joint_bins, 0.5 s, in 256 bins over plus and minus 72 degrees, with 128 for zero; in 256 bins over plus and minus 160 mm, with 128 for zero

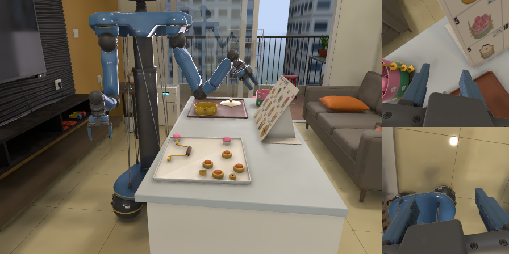R joints 9 4 111 0 -112 -9, 451 -271 788, 5 0 -100, 0 -100 0, 94. L joints 61 19 127 -1 -109 -33, 321 652 1009, 29 54 -79, 52 -78 -34, 51. Torso joints 607. Base. Camera 1967 -37 1361, -93 16 -34, 18 98 -1

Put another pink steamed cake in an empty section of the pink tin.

128 128 128 128 128 128 255 103 113 141 127 135 153 137 128 128 128 128
